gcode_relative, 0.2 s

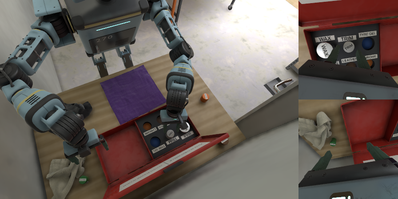R 663 -287 998, 27 1 -96, -3 100 1, 110. L 691 71 924, 32 -10 -94, -32 -95 -1, 51. Base. Camera 837 -153 1690, -39 23 -89, 42 91 5

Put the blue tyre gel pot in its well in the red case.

T2 G91 G1 X-21.2 Y17.9 Z8.5 A-0.5 B-0.6 C-0.8 S53.5
